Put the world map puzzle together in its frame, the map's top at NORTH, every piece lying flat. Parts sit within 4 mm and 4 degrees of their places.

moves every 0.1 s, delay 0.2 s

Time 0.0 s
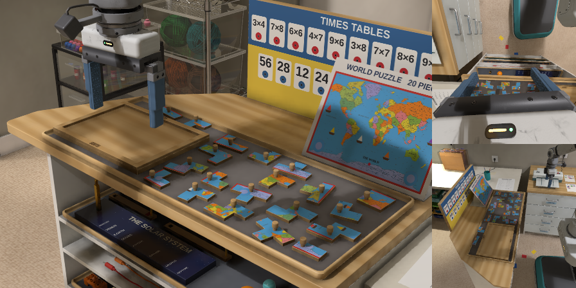C526 R465594465501600500419501559110e383493477

hold
B503500498
B512500491
B525500481
B536499470
R502501501 B544499461
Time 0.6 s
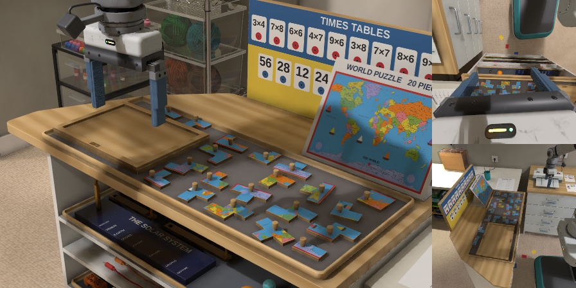C526 R467594467501600500420501559110e386493480

B548499454
B549498451
B545498451
B538498456
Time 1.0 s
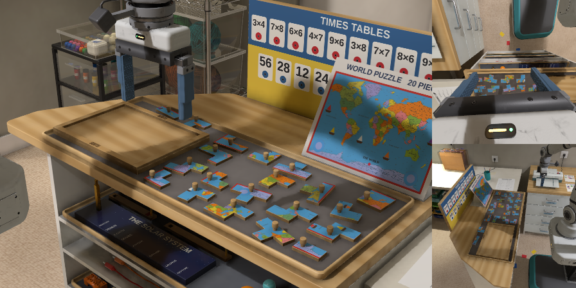C526 R478594473501600500424500565110e398493492

B527497465
B515496478
hold
R498499500
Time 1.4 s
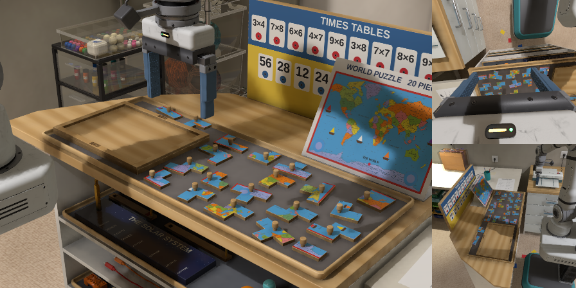C526 R485594474500600500430500571110e406493500

hold
R501500501
hold
hold
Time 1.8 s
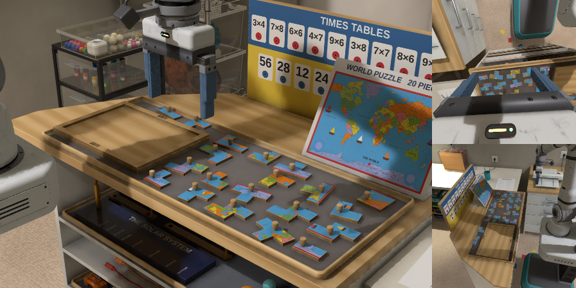C526 R485594474500600500430500571110e406493500

hold
hold
R504504506500505500460 B500500500
R508509514500511500460
R513515524500517500460
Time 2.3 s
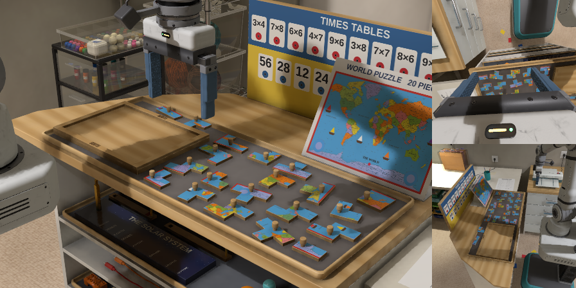C526 R485594474501600500430500572110e406493500

R517520531500522500460
R521525538500525500460
R525528543500525500460
R527530546500525500460
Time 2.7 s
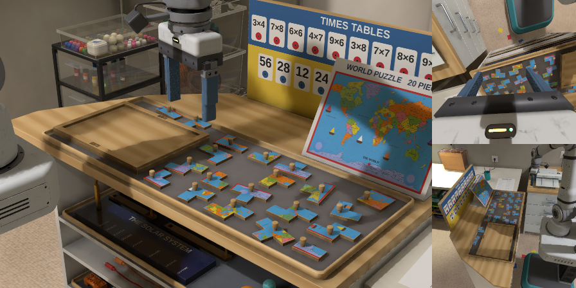C526 R490601484500600500451501587082e414495501

R527530547500525500460
R526530546500525499462
R526530546500525499500
R526529546501526499500
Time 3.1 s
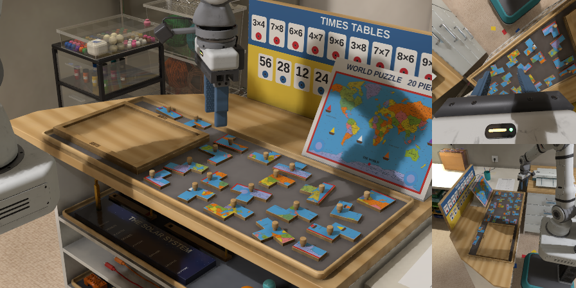C526 R501613502499600499484501599046e428500505

R526529546501526500500
R524526541500525499500
R520523535500524499500
R515516526501520499500
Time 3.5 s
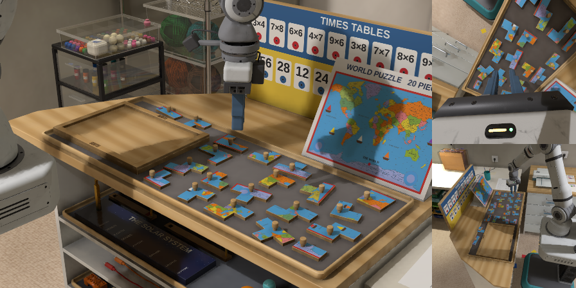C526 R511625521499600499519501598022e442507513

R510511518501515500500
R506505509501508500500
R502502503
hold
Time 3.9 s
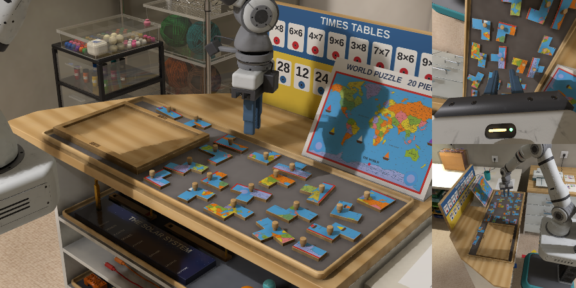C526 R517631530499600499543501590022e448512517

hold
hold
R500510498500504500500
R500523496500509500500
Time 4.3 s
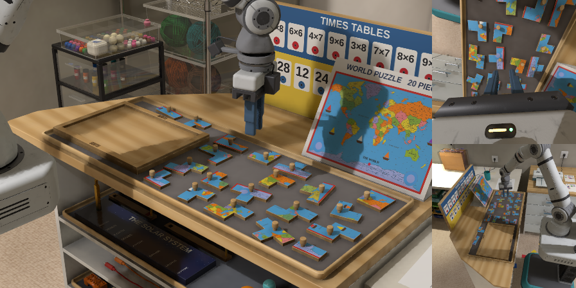C526 R517631531500600500544500590022e448512517

R499540494500514500500
R499548492500517499500
R499543493500516499500
R499530495500512500500
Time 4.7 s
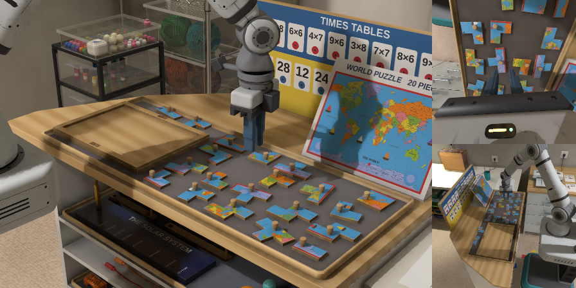C526 R517645529500600500559500581022e455517517

R500515498500506500500
hold
hold
hold
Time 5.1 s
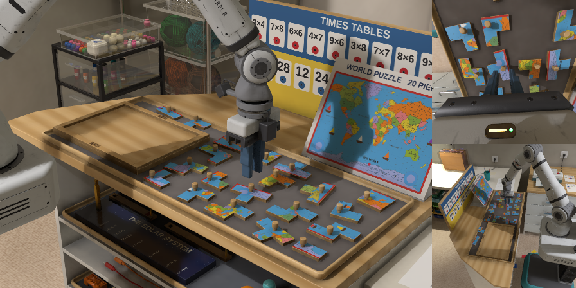C526 R517653527500600500567500574022e460522518

hold
R499505499
R499511499
R499517499
R500519500
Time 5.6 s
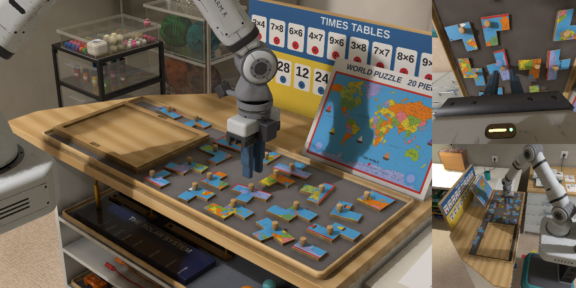C526 R517654527500600500567500574022e461523518

R500516500
R500512500500501500485
R500506500
hold
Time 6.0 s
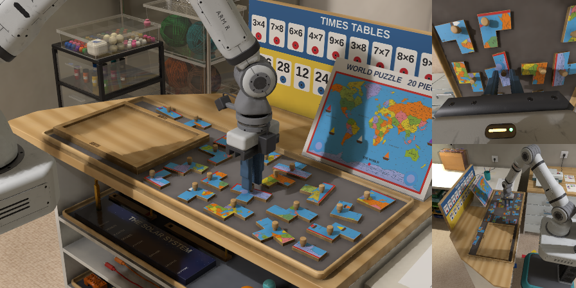C526 R517661527500600500567500574022e464527518

hold
hold
hold
R500498500
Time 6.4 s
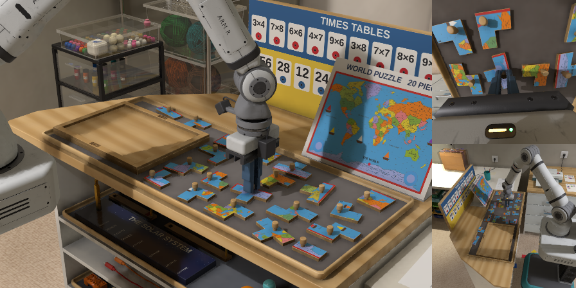C526 R517662527500600500568500573011e465527518

R500490500
R500479500500499500500
R497469501500495500500
R494466503500491500500
R490468506500483500500
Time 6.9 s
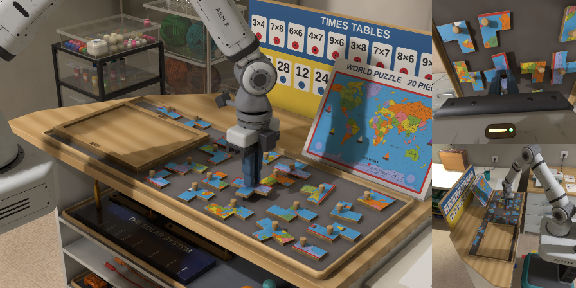C526 R516655527500600500566500575011e461523518

R485473508500476500500
R480479511500472500500
R476485512500470500500
R475492514500469501500
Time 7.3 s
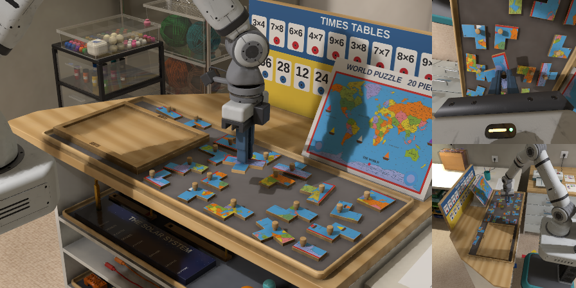C526 R511644530501600500541500591011e452514518

R475497514500469501500
R475500514500470501500
R475500513501470500500
R475500513501469500500
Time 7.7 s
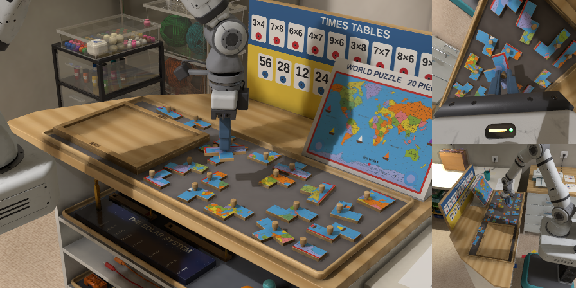C526 R501642536500600500499500600011e445510521

R475500513500469500500
R475500514500469500500
R474500514500470501500
R475499514500470501500
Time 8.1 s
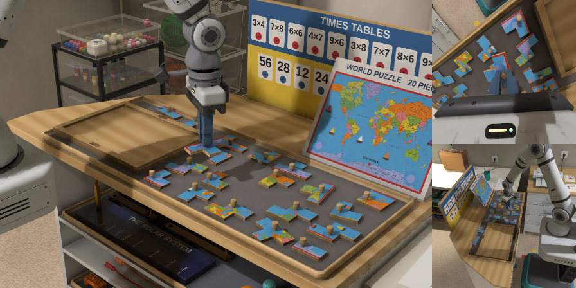C526 R491642541500600500457500590011e440507523

R475499514500469500500
R475500514501469500500
R475500513501469500500
R475500513500470501500
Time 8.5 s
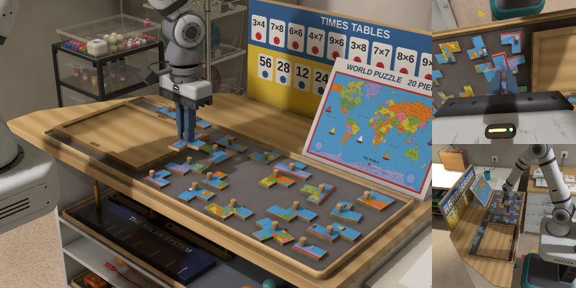C526 R481642547500600500423500564011e435505526

R475500514500470500500
R475500514500470500500
R475499513500469500500
R475499513500469501500
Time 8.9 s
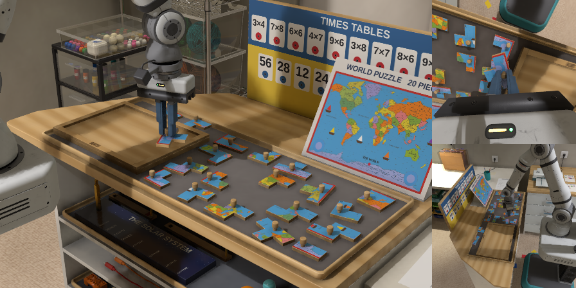C526 R471642553500600500404500527011e430503529

R474500514500469501500
R475502514501469500500
R475504513501470500500
R478508512500470500500
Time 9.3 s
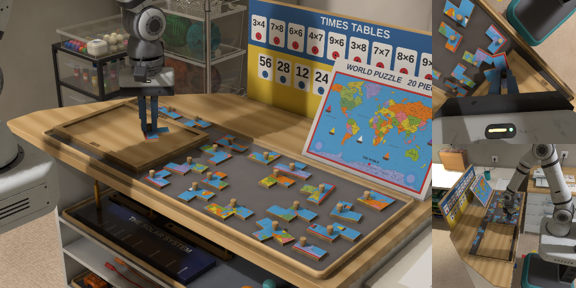C526 R460642558500600500401500484011e425502532

R481511511500471501500
R486512508500475501500
R490511505501482500500
R495507502501490500500
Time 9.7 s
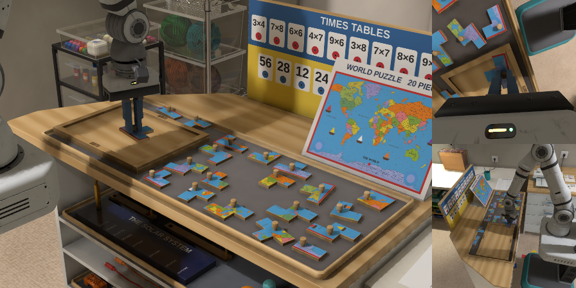C526 R453646563500600499415499447011e424503536

hold
hold
hold
hold
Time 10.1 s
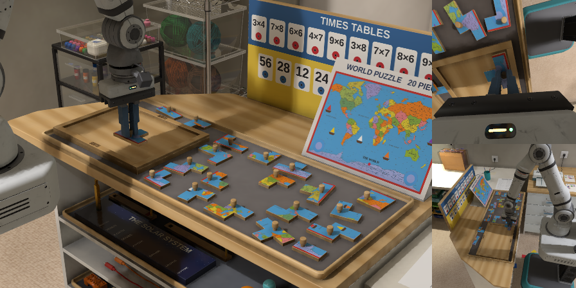C526 R452648563500600500420500439011e425504538

R498506502
R496512503500501500500
R497516503
R499516501
R500514500
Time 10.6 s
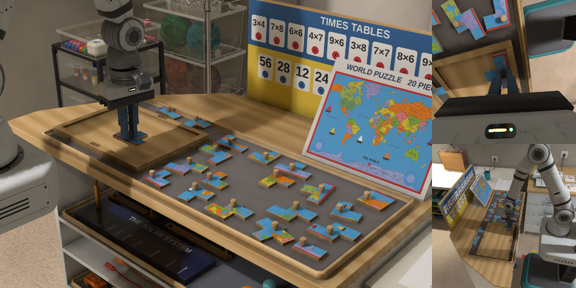C526 R451651564500600500420500440011e427506541

R500512500
R499511500
R499509500
R499506499
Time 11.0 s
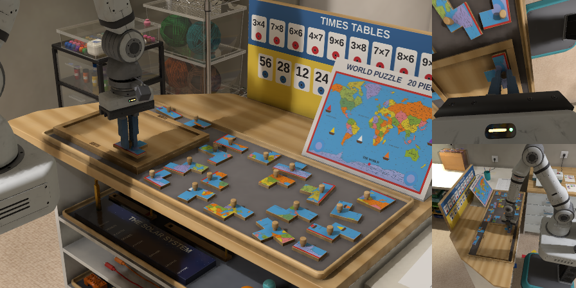C526 R451657564499600500420500440011e431510545

R499502498
R498500498
hold
R499500499
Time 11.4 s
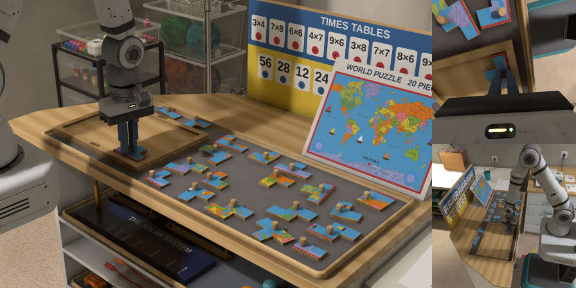C526 R450659564500600500420500440011e432511546

hold
hold
R499500499499500500512
hold
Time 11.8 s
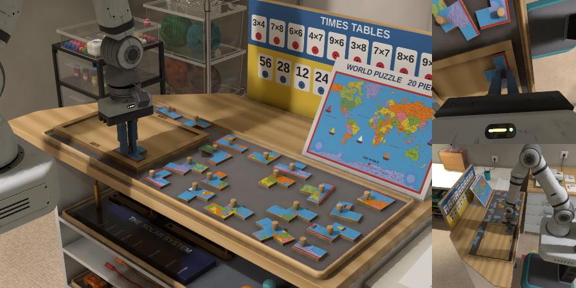C526 R450659564500600501420500440011e431511546

hold
hold
R501495500
R500485500
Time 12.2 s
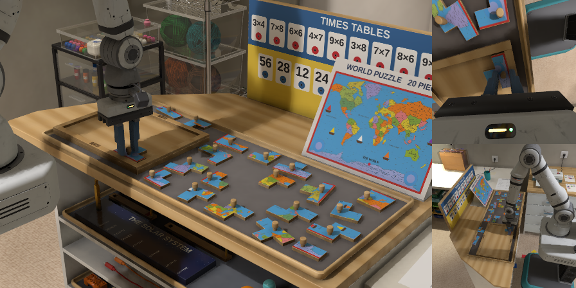C526 R450659564500600500420500440023e431511546

R501479503500501500500
R502480508500503500500
R505486518500505500500
R508491528500508500500
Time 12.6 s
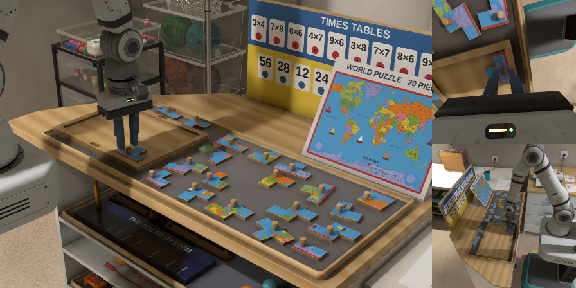C526 R450653564500600500419500441023e427507542

R511495539500511500500
R513498548500512500500
R514499553500512500500
R515500555500512500500
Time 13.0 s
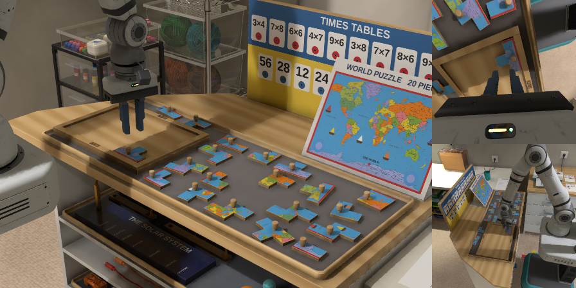C526 R454650576500600500413500451023e426509547

R515500555501512500500
R515500555501512500500
R515500555501512500500
R515501555500512500500
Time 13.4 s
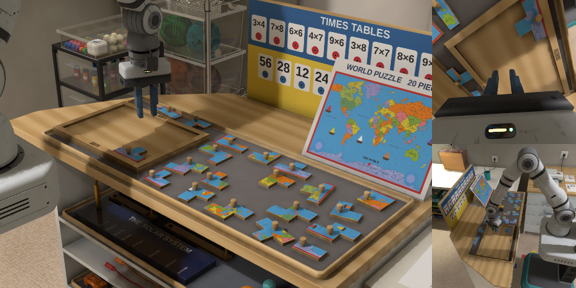C526 R460650598500600500406500467023e428516557

R514503552500512500500
R513505546500512499500
R510506536501511499500
R507507526501509500500
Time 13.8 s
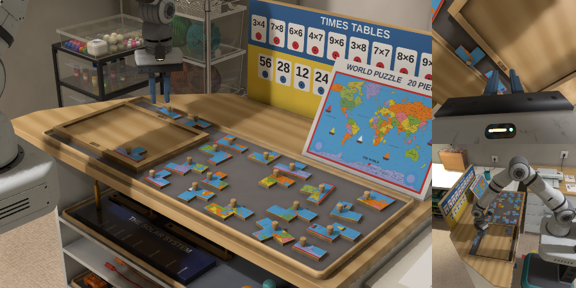C526 R466650620499600499401499483023e430526568

R504505515501506500500
R502502506
hold
hold
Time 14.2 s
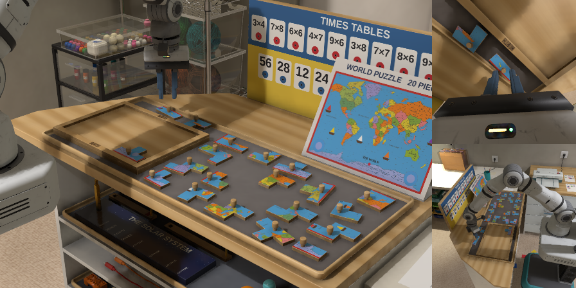C526 R469653629500600500400500494023e432531572

R500500500
R500501500
R500506502
R500513503
R500519503
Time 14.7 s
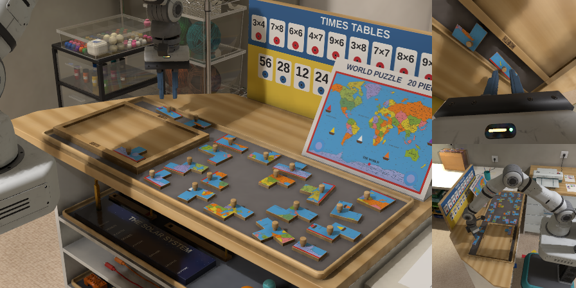C526 R469653629500600500400500494023e432531572

R500520501
R500516500
R499511500500500500484
R500506500
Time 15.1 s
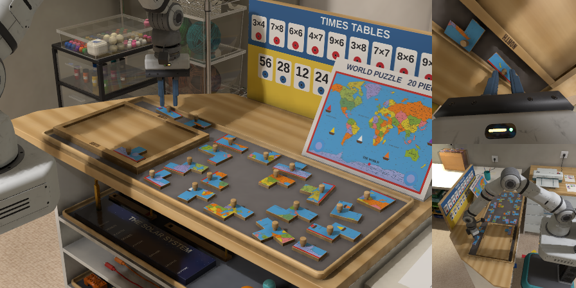C526 R469660630500600500400500494023e433536575

R500502500
hold
hold
hold
